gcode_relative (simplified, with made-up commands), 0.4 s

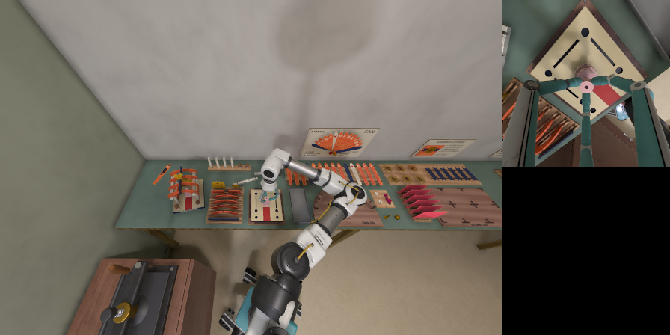R 272 -488 89, -1 0 -100, -71 70 1, 18, tips 0 -14 199, 14 9 198, -14 8 199. Base. Head -59 53. Camera 128 -75 962, 31 -51 -80, -86 -51 0

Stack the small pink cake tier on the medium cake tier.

G91 G1 X1.3 Y-1.5 Z-4.9 A0.0 B0.0 C0.0 S3.1
